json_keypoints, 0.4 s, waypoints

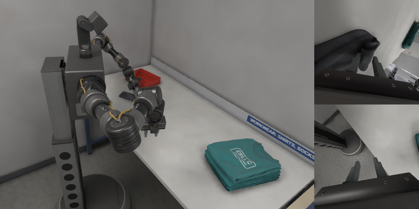R 329 -340 272, 1 34 -94, 100 -5 0, 39. L 395 404 45, 27 -67 -69, 26 -64 73, 36. Base. Camera 99 -1268 1046, 22 82 -53, 97 -23 6
{"right": {"points": [327.5, -380.8, 384.4, 299.6, -338.6, 271.6, 358.7, -341.3, 271.5]}, "left": {"points": [362.0, 484.1, 127.6, 402.0, 385.8, 65.1, 387.6, 421.2, 24.9]}, "base": [0.0, 0.0, 0.000]}

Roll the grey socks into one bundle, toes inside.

{"right": {"points": [327.8, -381.5, 384.0, 299.9, -339.2, 271.3, 359.0, -341.9, 271.2]}, "left": {"points": [371.0, 463.7, 171.3, 401.9, 384.4, 81.4, 382.4, 433.5, 51.8]}}
